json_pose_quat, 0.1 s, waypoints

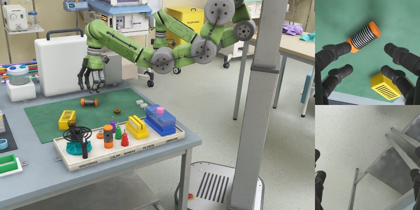R 443 -195 68, 0 0 -100, 1 100 0, 126, tips 18 -74 147, 18 74 147, -18 74 147, -18 -74 147. L 592 316 87, 8 18 -98, -93 36 -1, 44, tips 18 30 146, 18 -30 146, -18 -30 146, -18 29 146. Base. Camera -113 1493 650, 28 -86 -43, -94 -33 3
{"right": {"position": [0.443, -0.195, 0.068], "rotation": [0.002, -0.004, -1.000, 0.000], "gripper": 0.126, "thumb": [0.018, -0.074, 0.147], "index": [0.018, 0.074, 0.147], "middle": [-0.018, 0.074, 0.147], "ring": [-0.018, -0.074, 0.147]}, "left": {"position": [0.592, 0.316, 0.087], "rotation": [0.085, -0.566, 0.819, 0.050], "gripper": 0.044, "thumb": [0.018, 0.030, 0.146], "index": [0.018, -0.030, 0.146], "middle": [-0.018, -0.030, 0.146], "ring": [-0.018, 0.029, 0.146]}, "base": [0.000, 0.000, 0.000]}

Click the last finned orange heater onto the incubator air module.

{"right": {"position": [0.443, -0.194, 0.067], "rotation": [0.000, 0.000, -1.000, 0.000]}, "left": {"position": [0.591, 0.318, 0.087], "rotation": [0.167, -0.433, 0.883, 0.062], "gripper": 0.026, "thumb": [0.018, 0.030, 0.147], "index": [0.018, -0.030, 0.147], "middle": [-0.018, -0.030, 0.147], "ring": [-0.018, 0.030, 0.147]}}
